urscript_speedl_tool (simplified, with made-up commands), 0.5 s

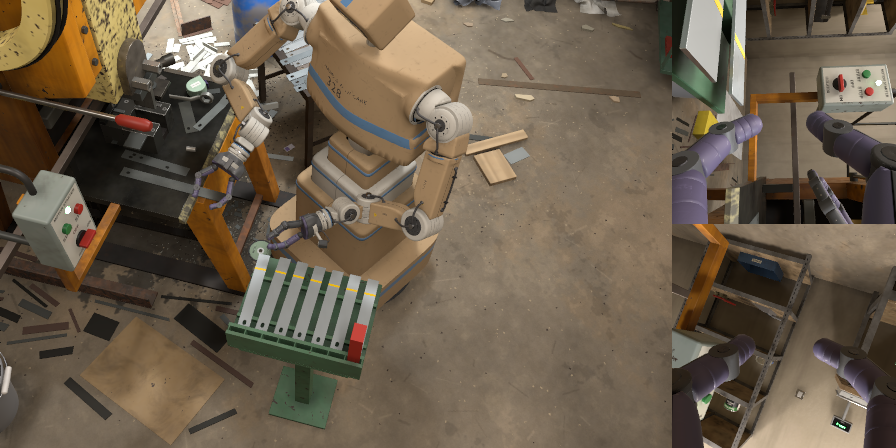R -291 1552 1120, -56 42 -72, 83 33 -45, 41, tips 0 -29 146, 0 29 147. L -99 1602 1018, -89 2 -47, -1 -100 -1, 31, tips 0 24 146, 0 -24 146. Base. Camera 1655, 4 83 56, 100 -5 0

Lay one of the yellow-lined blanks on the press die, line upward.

right: speedl(in_tool([0.000, 0.000, 0.000, 0.00, 0.00, 0.00]), a=5)
right: rq_move(171)
right: set_thumb([0.000, 0.000, 0.000])
right: set_index([0.000, 0.000, 0.000])
left: speedl(in_tool([0.022, -0.080, 0.027, 0.17, 0.36, -0.03]), a=5)
left: rq_move(191)
left: set_thumb([0.000, 0.000, 0.000])
left: set_index([0.000, 0.000, 0.000])
set_base([0.000, 0.000, 0.000])
